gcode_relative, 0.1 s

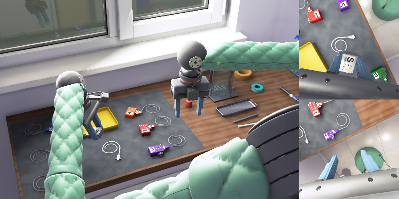R 680 161 209, 0 0 -100, -12 -99 0, 60. L 778 449 115, -6 -32 -95, -84 53 -12, 34. Camera -219 558 951, 78 -23 -58, -28 -96 0

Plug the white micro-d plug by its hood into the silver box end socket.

T2 G91 G1 X5.0 Y0.6 Z8.7 A-3.2 B1.1 C2.4 S0.0
